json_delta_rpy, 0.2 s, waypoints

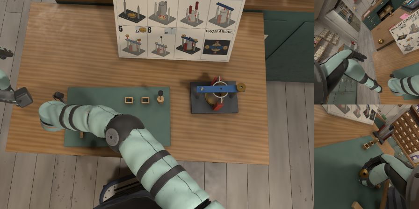R 452 -32 884, 0 0 -100, -18 -98 0, 24, tips 13 22 104, 20 58 105, 5 58 105. L 467 32 1350, 0 0 -100, -100 0 0, 81, tips 13 10 103, 18 -89 104, 3 -90 105. Base. Camera 226 -174 1829, 21 -7 -98, -32 -95 0

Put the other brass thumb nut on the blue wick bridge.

{"right": {"position": {"x": -0.3, "y": -0.7, "z": 5.4}, "grip": 0.11, "thumb": {"thumb_x": 0.2, "thumb_y": 8.4, "thumb_z": -1.9}, "index": {"index_x": -0.5, "index_y": -4.4, "index_z": -0.9}, "middle": {"middle_x": -0.1, "middle_y": -4.8, "middle_z": -1.1}}, "left": {"position": {"x": -0.1, "y": -0.1, "z": 0.1}, "rotation": {"roll": 0.1, "pitch": 0.0, "yaw": 0.0}}}
